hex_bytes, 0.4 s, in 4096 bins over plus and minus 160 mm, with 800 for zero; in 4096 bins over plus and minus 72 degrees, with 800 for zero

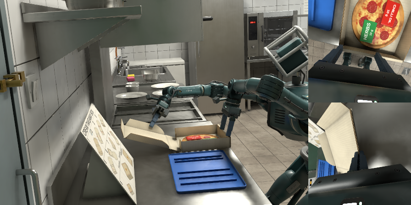R -47 503 1788, -49 66 -57, -27 50 82, 3. L 294 510 1647, -27 96 -2, -8 0 100, 96. Base. Camera 575, -1 21 98, 100 7 0

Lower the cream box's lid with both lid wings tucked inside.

73362A5067A97C1632F4C8008008008008008001FC800800800
